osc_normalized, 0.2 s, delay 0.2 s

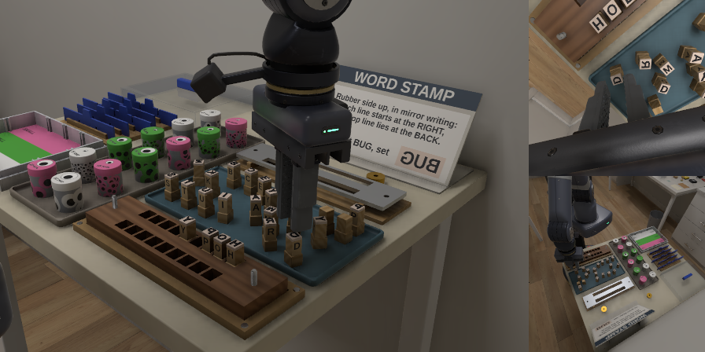R 316 -320 65, 0 1 -100, 70 71 1, 19. Base. Camera -165 -457 333, 86 30 -41, 34 -94 1

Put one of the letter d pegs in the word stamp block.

[0.004, 0.002, -0.006, 0.000, 0.000, 0.000, 0.65, 0.000, 0.000, 0.000]
